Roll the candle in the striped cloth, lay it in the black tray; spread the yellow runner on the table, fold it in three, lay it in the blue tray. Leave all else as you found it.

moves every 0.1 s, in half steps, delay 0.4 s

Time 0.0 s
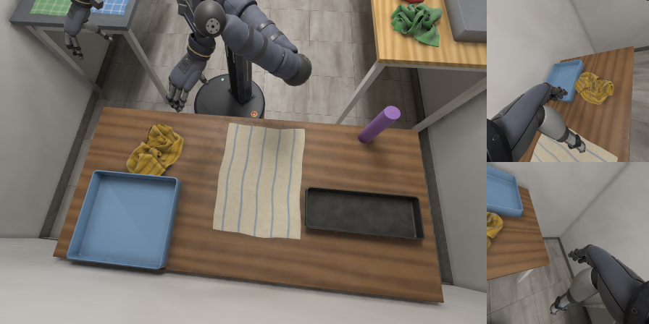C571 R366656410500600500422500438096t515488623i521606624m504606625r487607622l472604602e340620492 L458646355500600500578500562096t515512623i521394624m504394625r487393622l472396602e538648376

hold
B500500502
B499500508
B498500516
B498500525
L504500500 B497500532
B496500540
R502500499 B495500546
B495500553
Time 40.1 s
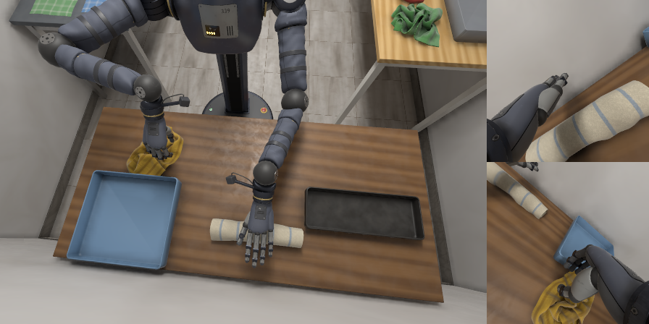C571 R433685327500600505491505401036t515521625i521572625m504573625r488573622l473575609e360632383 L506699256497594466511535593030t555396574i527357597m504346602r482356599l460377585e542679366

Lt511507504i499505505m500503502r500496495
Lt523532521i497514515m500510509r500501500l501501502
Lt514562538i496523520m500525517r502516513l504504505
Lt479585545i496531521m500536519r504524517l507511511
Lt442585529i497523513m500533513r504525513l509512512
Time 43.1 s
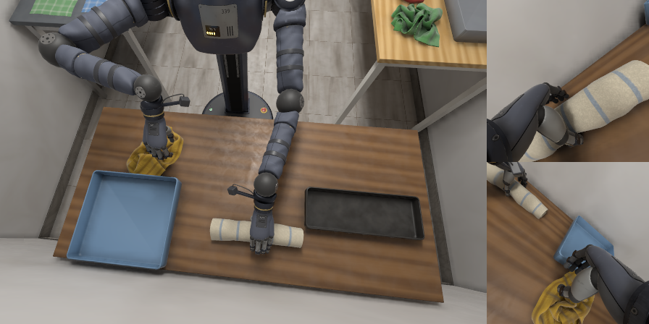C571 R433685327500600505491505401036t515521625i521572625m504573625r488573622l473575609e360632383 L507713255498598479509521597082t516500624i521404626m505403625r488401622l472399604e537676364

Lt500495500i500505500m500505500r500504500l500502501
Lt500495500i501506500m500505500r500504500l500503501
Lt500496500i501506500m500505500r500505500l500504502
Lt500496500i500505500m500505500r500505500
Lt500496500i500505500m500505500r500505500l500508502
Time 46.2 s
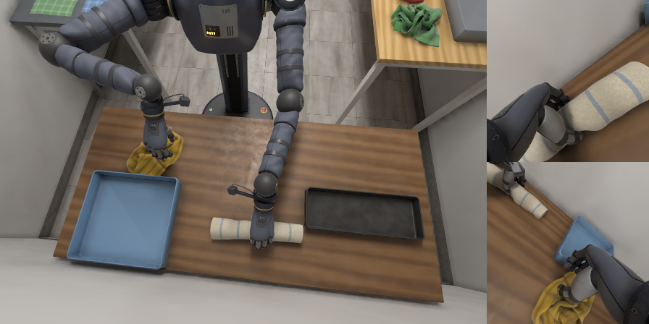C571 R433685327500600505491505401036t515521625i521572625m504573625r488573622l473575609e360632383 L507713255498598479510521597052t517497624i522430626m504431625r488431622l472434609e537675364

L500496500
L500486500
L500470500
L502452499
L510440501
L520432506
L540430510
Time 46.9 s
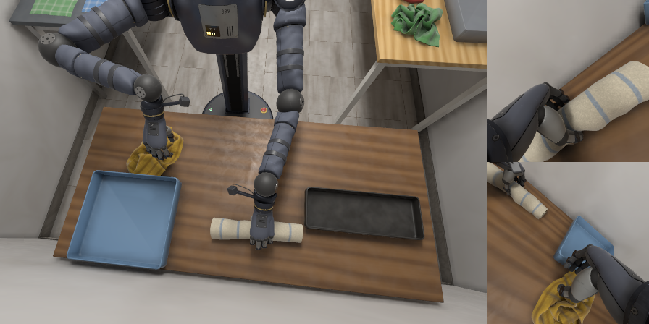C571 R433685327500600506491506401036t515521625i521572625m504573625r488573622l473575609e360632383 L508712255498598480509520598052t518497624i521430626m504431625r487432622l472435609e538675364

L555434512
L573448515
L585460517
L597474521503500501500
L602484523504500500500
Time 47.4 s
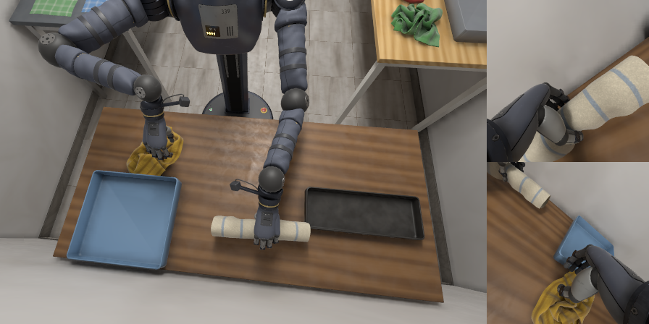C571 R433685327500600506491506401036t515521625i521572625m504573625r488573622l473575609e360632383 L514696256498598479509521597052t518497624i521430626m504431625r487432622l472435609e545673363

L605492523
L607496522504500500500e563494524
L607496522
L609496523504500500500
L608496524
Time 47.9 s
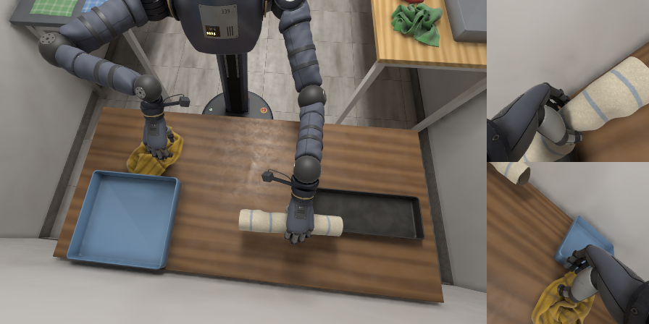C571 R433685327500600506491506401036t515521625i521572625m504573625r488573622l473575609e360632383 L539689261498598481509519598052t518497624i521430626m504431625r487432622l472435609e561673368

L608496524503500498500
L605500523503500498500
L601502521
L596508520503498501500
L587514518
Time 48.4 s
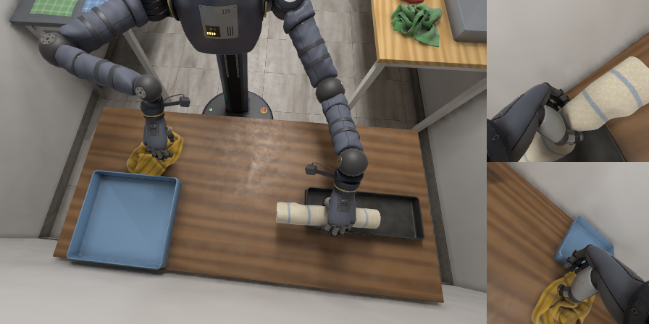C571 R433685327500600506491506401036t515521625i521572625m504573625r488573622l473575609e360632383 L568689267498599484510516598052t518497624i521430626m504431625r487432622l472435609e575670374

L572518516502500499500
L555518512
L537512510
L523506507
L509502504
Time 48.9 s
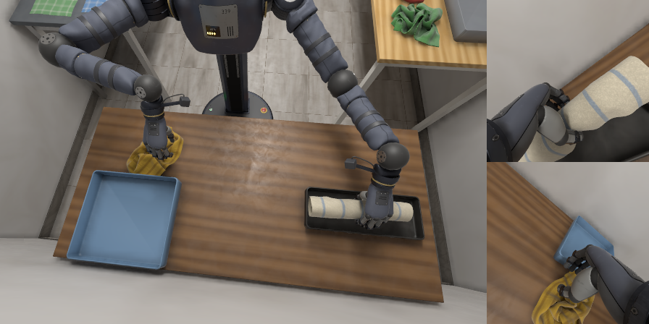C571 R433685327500600505491505401036t515521625i521572625m504573625r488573622l473575609e360632383 L594692272498599486509514599052t518497624i521430626m504431625r487432622l472436609e582667378

hold
L498496501
hold
hold
hold
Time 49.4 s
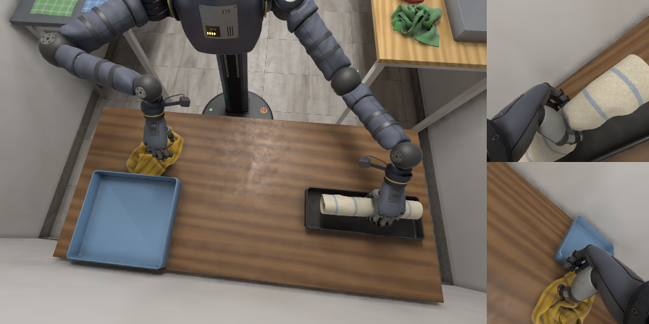C571 R433685327500600505491505401036t515521625i521572625m504573625r488573622l473575609e360632383 L602696274498599486509514599052t518497624i521430626m504431625r487432622l472436609e584666378

L498494501
hold
hold
L499494503
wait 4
L497506495501502497500
L497518488500504496500
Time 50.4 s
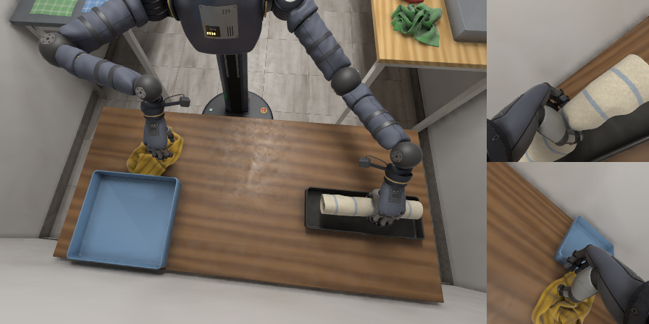C571 R433685327500600506491505401036t515521625i521572625m504573625r488573622l473575609e360632383 L602695274498599486509514599052t518497624i521430626m504431625r487432622l472436609e584666378

L495534482498506494500
L497544481499508491500
L497548492
L500542507
L502534518499500498500
L502524518
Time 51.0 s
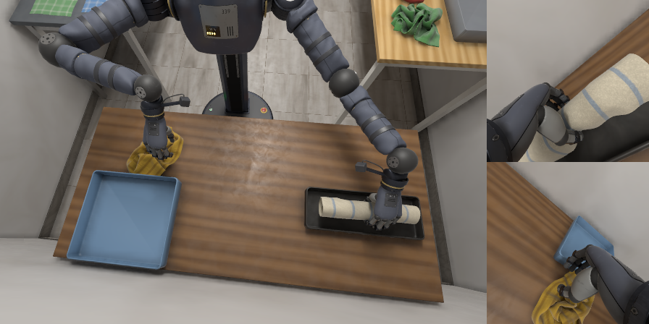C571 R433685327500600505491505401036t515521625i521572625m504573625r488573622l473575609e360632383 L601703270502599486514514598052t518497624i521430626m504431625r487432622l472436609e580665375

L501514513
L500512507i499519495r501505499
Lt499471498i499510498m500501499r500498500l500494502
L500506504t498488500i500492500m500488500r500488501l499484502
Lt498501500i500481499m500481500r500481500l498477500
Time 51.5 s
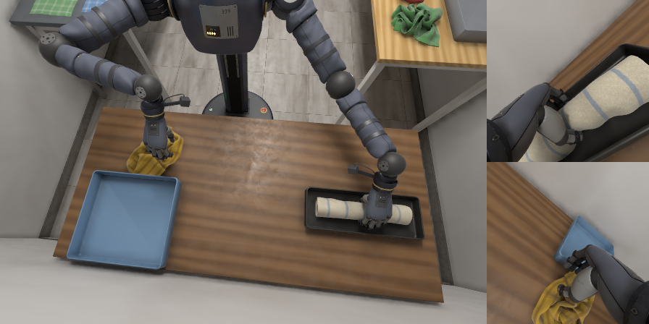C571 R433685327500600505491505401036t515521625i521572625m504573625r488573622l473575609e360632383 L601712273503599485515514598052t518497624i521430626m504431625r487432622l472436609e580670378

Lt498505500i500481499m500482500r501484500l500481498
Lt499508500i500486499m500488500r500487499l502490498
Lt499504500i500495500m500496500r500494499l502495498
L498498501t500501500i500501500l500497499
Li500502500
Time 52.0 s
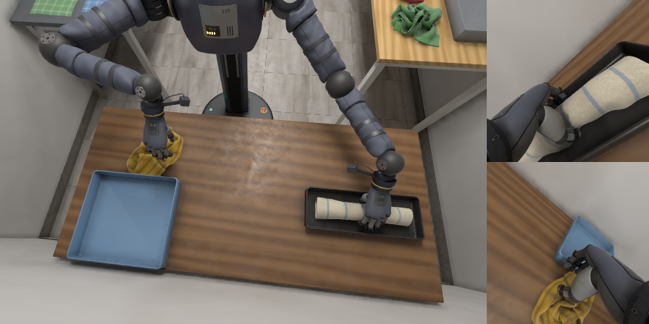C571 R433685327500600505491505401036t515521625i521572625m504573625r488573622l473575609e360632383 L602713274503599485515514598068t516495625i521412626m504412625r488414623l471412610e581671379

Li500501500l499497499
hold
hold
hold
hold
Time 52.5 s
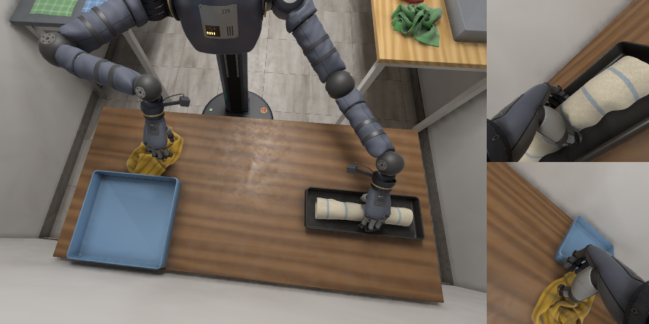C571 R433685327500600505491505401036t515521625i521572625m504573625r488573622l473575609e360632383 L601713274503599485515514598075t515498625i521409625m504408625r488408622l472407608e581671379

hold
L502502499
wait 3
R496502505497500499500t500505500i500495500m500495500r500495500l500496500 L500488500
R488506510497498499500 L500476500
R477512519494496499500i500495500m500495500l500496500 L499456503
R469516527490494499500t500506499m500499500l500497500 L499438503
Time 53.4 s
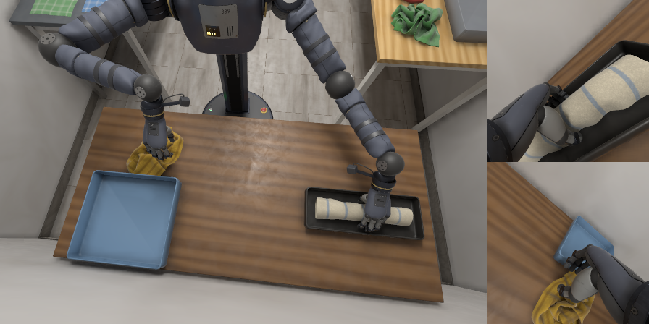C571 R433685327500600505491505401036t515521625i521572625m504573625r488573622l473575609e360632383 L602713273503599485515514598075t515498625i521408625m504408625r488408622l472406608e580671378

R462520534488494500500t500500499i500501500 L496426505499500503500
R457522537487494501500t500499500i500500501m500499500 L491420508499498506500t500497500i500504500m500504500r500504500l500504501
R457524537486492500500t500498501i500499500m500499500 L484420515500494512500t500496500i500505500m500505500r500505500
R458524539486492500500i500499500 L475424523500490519500t500496500i500505500m500505500r500505500l500504501
R456524540486492500500 L467432533497488525500t500496500i500504500m500504500r500504500l500503501
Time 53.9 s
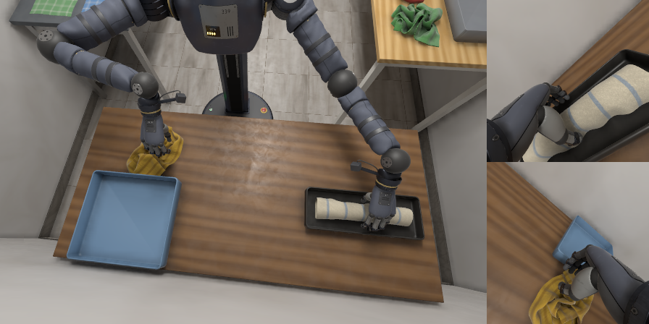C571 R428688331501600500494500400024t515528624i521567625m504567625r488568622l473570609e353635392 L601702274503599485515514598075t515498625i521408625m504408625r488408622l472406608e583668379

R455524538487492501500 L459434540497486528500t500496500e524514534
R455524538488494500500 L457436544496484531500t500498500m500501500
R457522537487494499500 L457436544497484533500t500491500i500505500m500503500
R462522534488494500500 L456438542498486534500t500499500i500501500m500501500
R468518528490494499500 L453438542497486533500i500499500
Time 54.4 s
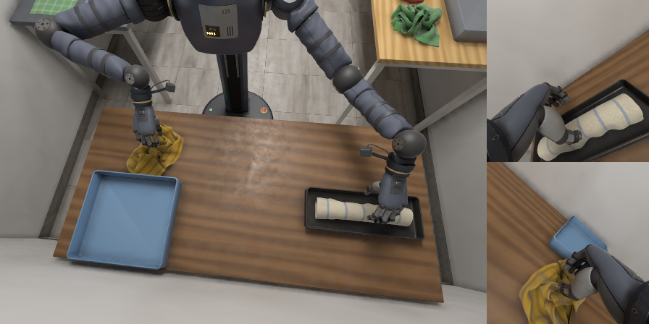C571 R416695341501599486501486401025t515526625i521566626m504567625r488568622l473569609e343639412 L594682280489598483504517598064t515493625i521415625m504415625r488414622l472412609e588669384

R479514518493496500500 L455446538498486527500m500499500
R488508510496498500500e498504530 L458454534499488524500e502506506
R492504505e498506520 L453454535499488524500t500494500i500505500m500505500r500507500l500505500e495514508
L442450539498486527500t500490500r500510500l500510500
L432444546498484530500t500496500i500505500m500505500r500505500
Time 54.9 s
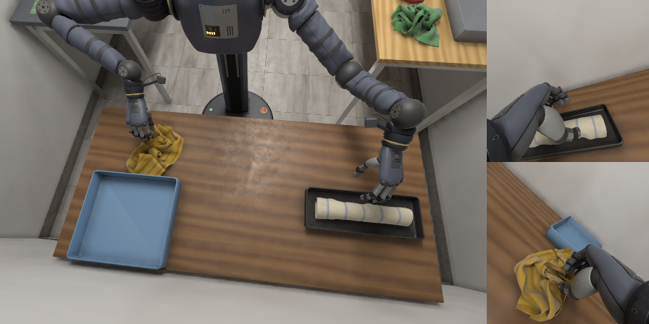C571 R406700350502597476507476403025t515526625i521567626m504567625r488568622l473569609e339638431 L581665291464590477485519597059t515490625i521416625m504416625r488415622l472413610e591673391

L426442547498484530500t500496500i500505500m500505500r500504500l500502499
R498500501 L426442547497484528500t500500499i500501500m500501500l500501499
L425444546498484530500t500490498i500505499m500502499l500501500
L425444546498486530500t500499500i500501500m500501500
L426444547498486530500t500491499i500506499m500504499
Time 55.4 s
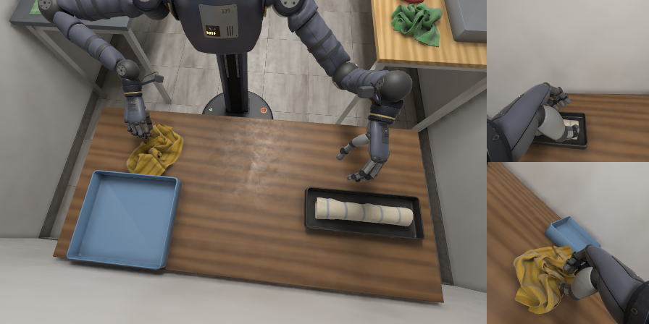C571 R404700350502597475508474404025t515526625i521567626m504567625r488568622l473569609e339639434 L565650302447579468467515593048t515484625i521421625m504421626r488423622l473422610e589678392

L427446546497484528500t500501500i500500501m499500500
L433450540497486525500t500502500m500501500
L445458533497490521500t500505501
L463472524500494514500e496484483
L478484514501496509500e514482496
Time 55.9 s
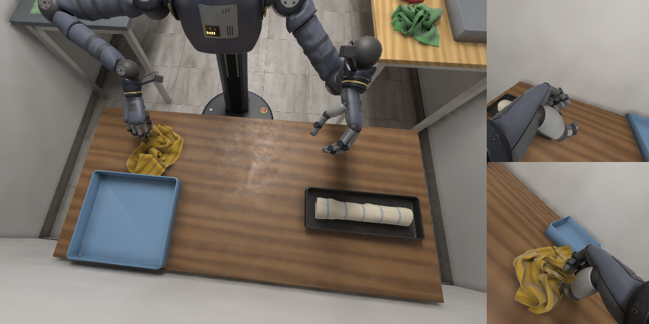C571 R404701351502597475507475404025t515526625i521567626m504567625r488568622l473569609e339639434 L544634314433561457450507587035t515476624i521427625m504426625r488425622l473423609e582679386

Le513490501
hold
L500500500
hold
hold
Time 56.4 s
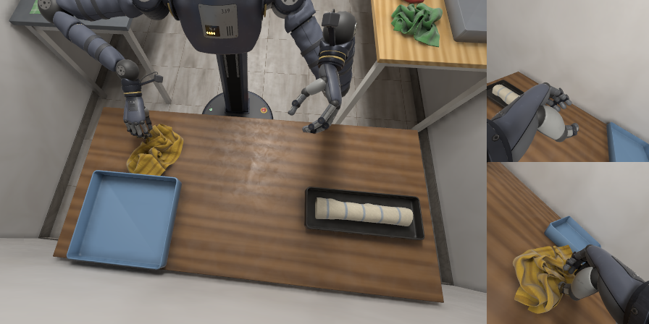C571 R404701351502597475507475404025t515526625i521567626m504567625r488568622l473569609e339639434 L533625321429550451443500582041t515481624i521425626m504426625r488425622l473423609e580676382

hold
hold
hold
hold
Re502504503
hold
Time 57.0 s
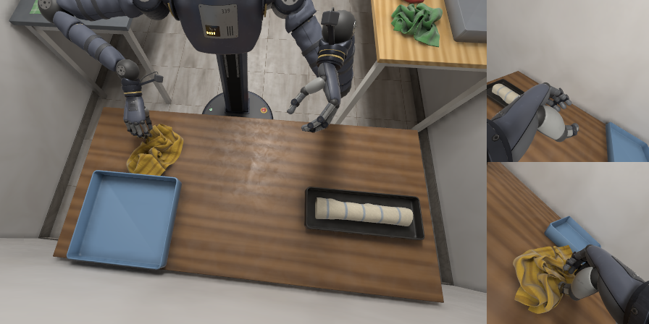C571 R404700351502597475507475404025t515526625i521567626m504567625r488568622l473569609e339639434 L533625321429550451443500582041t515481624i521425626m504426625r488425622l473423609e580676382

hold
Re501500502
Re501502502
Re500510504 Le498500501
hold
hold
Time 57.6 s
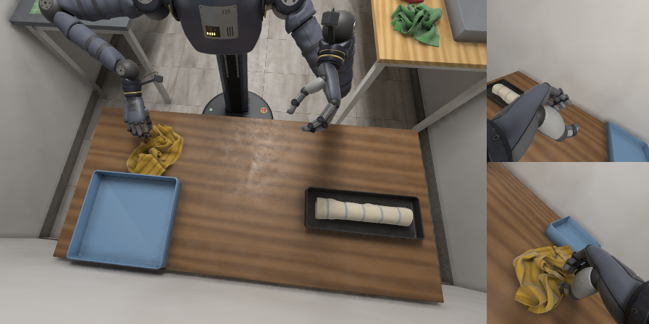C571 R404700351502597475507475404025t515526625i521567626m504567625r488568622l473569609e339639434 L533625321429550451443500582041t515481624i521425626m504426625r488425622l473423609e580676381

R500502500
Re500506504
hold
hold
Re500508504
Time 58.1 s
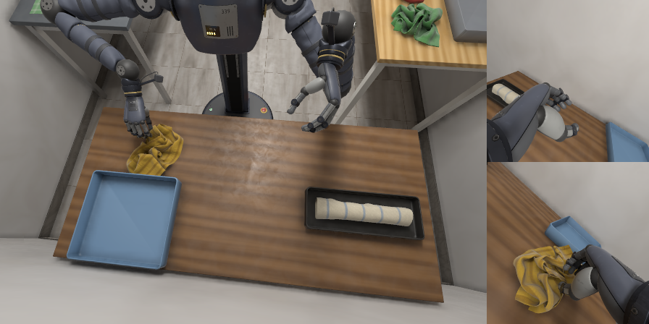C571 R404701351502597475507475404025t515526625i521567626m504567625r488568622l473569609e339641435 L533625321429550451443500582041t515481624i521425626m504426625r488425622l473423609e580676382

hold
R501502502500500500500
Re499508506
hold
Re500510504
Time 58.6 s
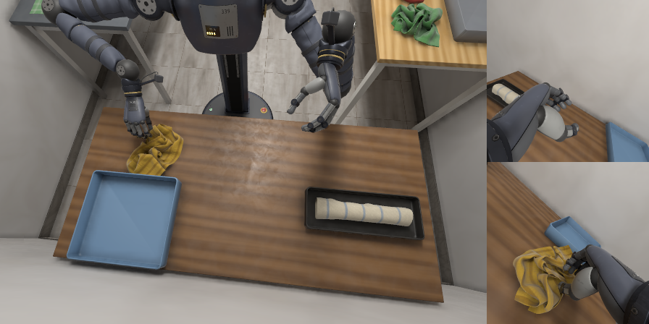C571 R404701351502597475508475404025t515526625i521567626m504567625r488568622l473569609e339643436 L533625321429550451443500582041t515481624i521425626m504426625r488425622l473423609e580676382

Re500514507
R500500500
Re502514506
Re503518508
Re504522510
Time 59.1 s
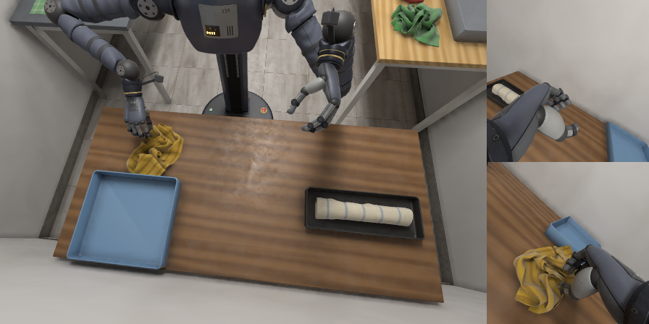C571 R404701351502597474508474404025t515526625i521567626m504567625r488568622l473569609e339645437 L533626321429550451443500582041t515481624i521425626m504426625r488425622l473423609e580676382

Re503526512
Re505526511
Re506528510
Re508532512
Re508538516
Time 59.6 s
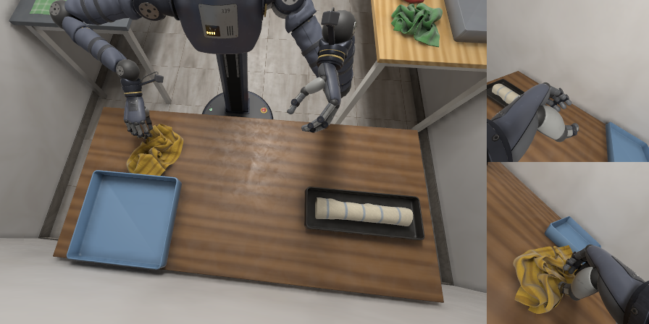C571 R404701351502597474508474404025t515526625i521567626m504567625r488568622l473569609e340650439 L533625321429550451443500582041t515481624i521425626m504426625r488425622l473423609e580676382

Re512542516
Re513540513
Re514540515
Re517544515
Re519544514
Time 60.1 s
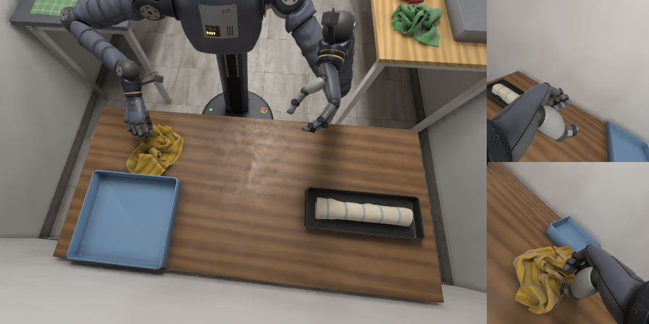C571 R404701351502597475508474404025t515526625i521567626m504567625r488568622l473569609e342659442 L533625321429550451443500582041t515481624i521425626m504426625r488425622l473423609e580676382

Re519542511
R499506498e518536510
R500518496e514528508
R500530493e513524506
R502542489
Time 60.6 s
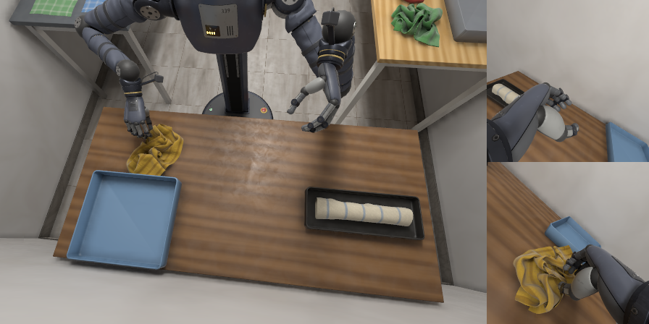C571 R404701351502597475508474404025t515526625i521567626m504567625r488568622l473569609e347671446 L533625321429550451443500582041t515481624i521425626m504426625r488425622l473423609e580676382

R501544487
R501536490
R501526494
R500520496
R500512496t500506500i500494500m500495500r500494500l500495500
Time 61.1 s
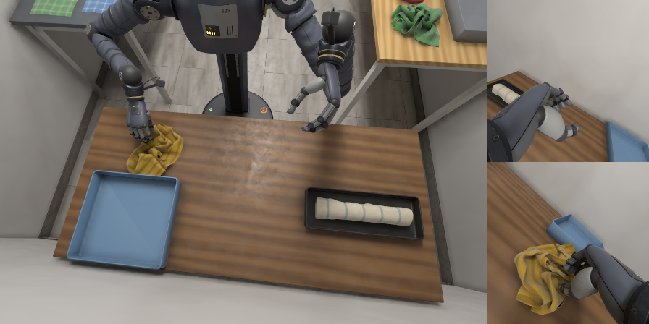C571 R404708349502597475508475404025t515526625i521567626m504567625r488568622l473569609e351678447 L533625321429550451443500582041t515481624i521425626m504426625r488425622l473423609e580676382

R501504494
R501500494t500506500i500494500m500494500r500494500l500495500
R500498496t500506500i500494500m500494500r500494500l500495500
R500498496t500506500i500494500m500494500r500494500l500495500
R501498494t500506500i500494500m500494500r500494499l500494500
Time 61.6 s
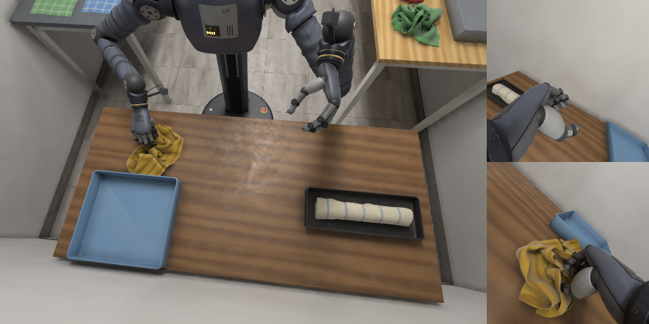C571 R405714347502597474508474404019t515529625i521564626m504564626r488564622l473567609e353681447 L533625321429550451443500582041t515481624i521425626m504426625r488425622l473423609e580676382

R501498494t500506500i500493500m500494500r500494499l500494500
R501498494t500506499i500493499m500494499r500495500l500494500
R501498494t500508499i500492498m500494499r500496500l500494500
R501498494t500506499m500494499r500495500l500494500
Rt501512496i499492497m500497498
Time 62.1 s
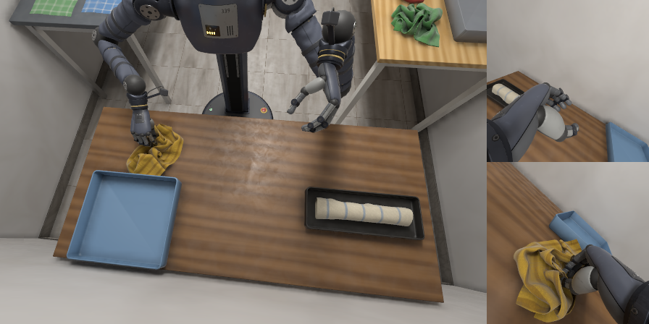C571 R405714345502597474508474404002t515538625i521555626m504555626r488555622l472558609e353681445 L533625321429550451443500582041t515481624i521425626m504426625r488425622l473423609e580676382

Rt502521492i498488495m501495497r500497500
R500494500t503528488i498484493m501493496
R502482499t503527489
R505466497
R508452495i496485494
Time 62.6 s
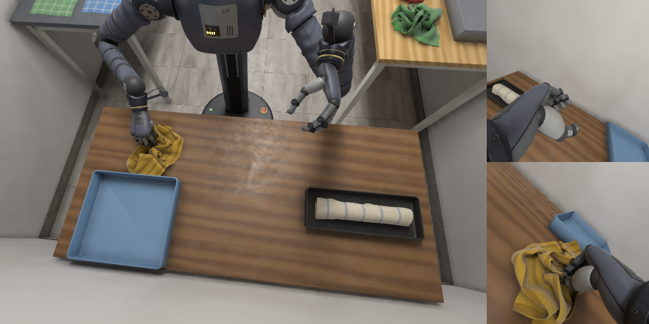C571 R405713344502597475508474404000t515538626i521552626m504551626r488548622l472550610e353682444 L533625321429550451443500582041t515481624i521425626m504426625r488425622l473423609e580676382

R508450495e494494475
R505460497e497496481
R503476498
hold
hold
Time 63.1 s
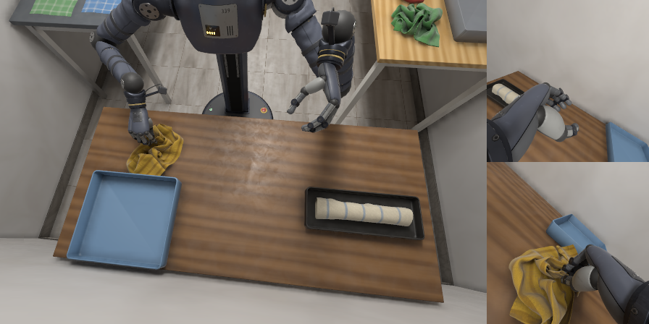C571 R406705343502597474508474404000t515540625i525551626m504551626r488547622l472549610e352680440 L533625321429550451443500582041t515481624i521425626m504426625r488425622l473423609e580676382

R501500502
hold
R502492499
R502480496500498500500
R508462495503496501500
R513440491503494501500
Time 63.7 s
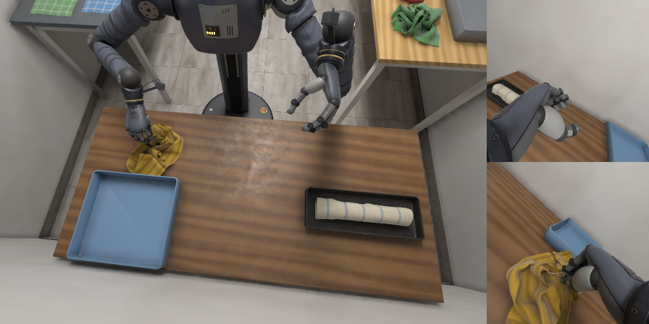C571 R407701343502597474508474404000t515540625i525550626m504551626r488547622l472549610e351679438 L533625321429550451443500582041t515481624i521425626m504426625r488425622l473423609e580676382

R519418488503494501500e499484435
R521402484504492500500e505484419
R525392484504492500500e513480402
R525390484506492501500e519472396
R525390484506490501500e525466394
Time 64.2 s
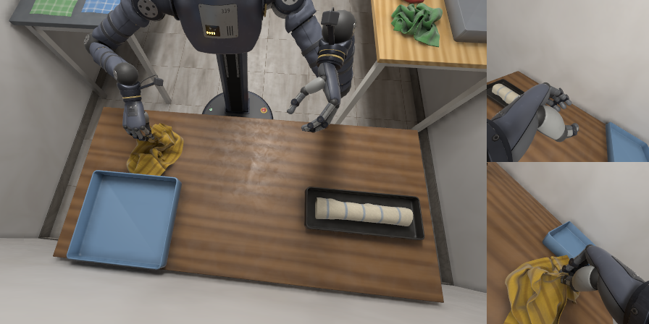C571 R409691342503597476511476404000t515540625i525550626m504551626r488547622l472549610e350676428 L533625321429550451443500582041t515481624i521425626m504426625r488425622l473423609e580676382

R525390484504490500500e527452397
R525390484504492500500e517426411
R527390483503492501500e509402428
R530392481500492500500e507394444
R534396479497494499500e512398452
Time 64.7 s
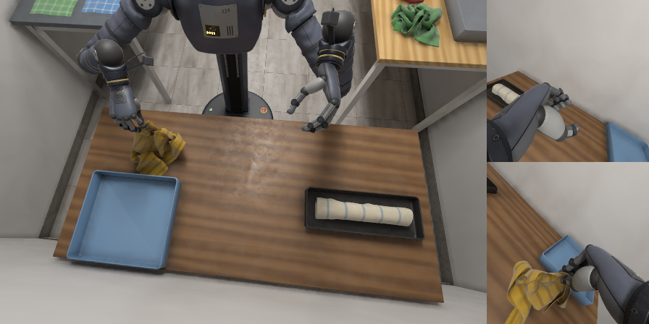C571 R416662337504598481519480404000t514540625i525550626m504551626r488547622l472549610e355667401 L533625321429550451443500582041t515481624i521425626m504426625r488425622l473423609e580676382

R542398476493498497500e529412448
R548402472491500496500e537420450
R552404469489500498500e546428454
R552406469488500496500e550434456
R553408471488500496500e546428468
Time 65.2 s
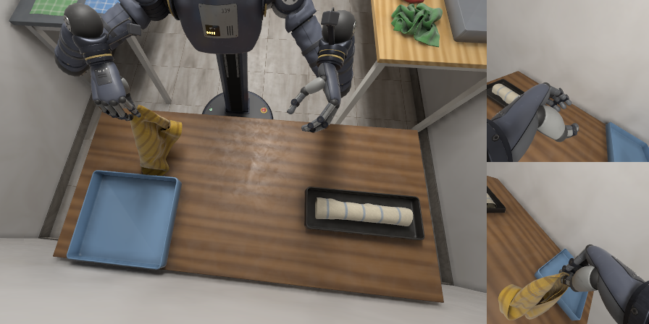C571 R424633332504598482525482405000t514540625i525550626m504551626r488547622l472549610e360641384 L533625321429550451443500582041t515481624i521425626m504426625r488425622l473423609e580676382

R552406469489500498500e548424474 L500498500
R552408469489500498500e555432474
R553414468488500496500
R552424467488500496500
R550436466489500498500
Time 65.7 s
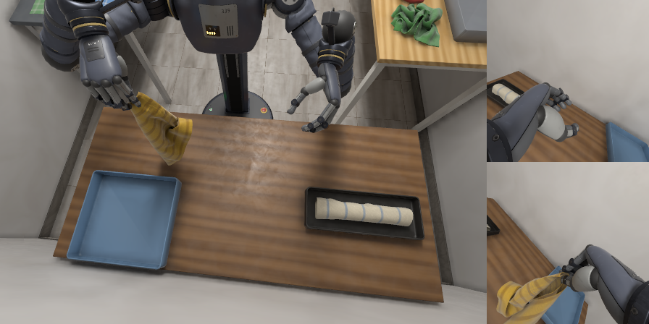C571 R438608323507596473524472407000t514540625i525550626m504551626r488547622l472549610e373621373 L533626321429550451443500582041t515481624i521425626m504426625r488425622l473423609e580676382

R548452467489500498500
R547464465491500496500
R544472465491500496500
R540480470492500498500
R531486478493500497500
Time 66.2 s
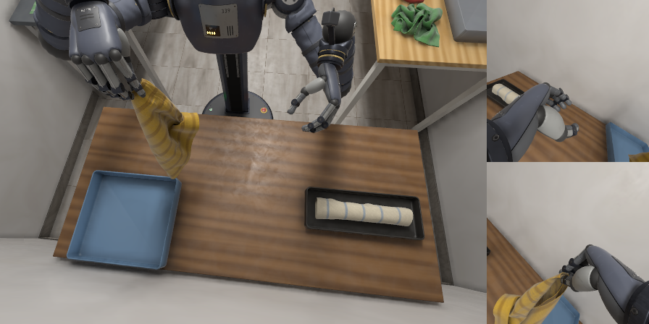C571 R452587314509593464524463410000t514540625i525550626m504551626r488547622l472549610e388607368 L533625321429550451443500582041t515481624i521425626m504426625r488425622l473423609e580676382

R519488485494500499500
R509492492
hold
R500500500
hold
